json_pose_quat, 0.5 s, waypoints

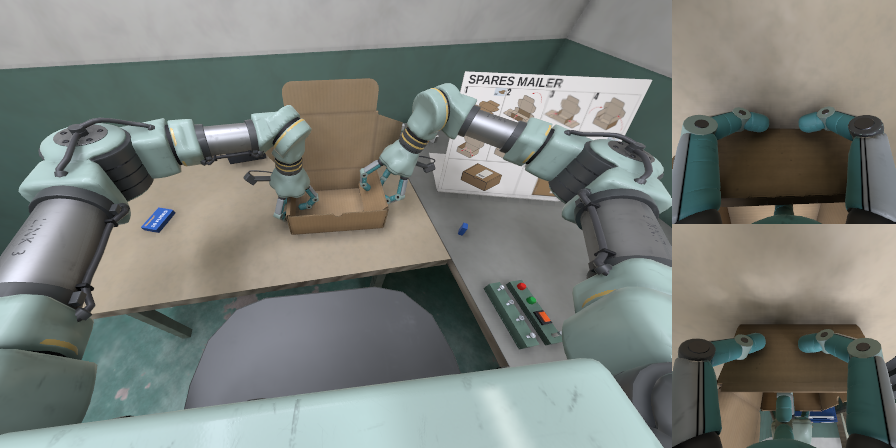R 541 -165 41, 1 39 -92, -86 47 19, 41, tips 0 -32 140, 24 12 136, -24 13 136. L 533 68 5, 5 11 -99, 85 52 11, 37, tips 0 26 132, 23 -13 133, -23 -13 132. Base. Head -6 52. Camera 99 -9 482, 61 -6 -79, -11 -99 0
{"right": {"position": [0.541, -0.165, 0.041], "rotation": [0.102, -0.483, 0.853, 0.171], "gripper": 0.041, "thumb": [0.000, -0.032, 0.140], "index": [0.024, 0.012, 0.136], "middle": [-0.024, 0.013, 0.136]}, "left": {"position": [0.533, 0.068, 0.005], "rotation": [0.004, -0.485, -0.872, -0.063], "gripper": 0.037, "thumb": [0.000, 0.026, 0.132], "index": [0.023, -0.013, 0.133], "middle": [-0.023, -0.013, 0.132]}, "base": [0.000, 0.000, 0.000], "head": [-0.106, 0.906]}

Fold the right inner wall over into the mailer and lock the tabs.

{"right": {"position": [0.542, -0.165, 0.024], "rotation": [0.106, -0.482, 0.851, 0.178], "gripper": 0.018, "thumb": [0.000, -0.023, 0.129], "index": [0.016, 0.010, 0.127], "middle": [-0.016, 0.009, 0.128]}, "left": {"position": [0.533, 0.069, -0.003], "rotation": [0.009, -0.485, -0.872, -0.067], "gripper": 0.046, "thumb": [0.000, 0.026, 0.133], "index": [0.023, -0.014, 0.133], "middle": [-0.035, -0.019, 0.139]}}
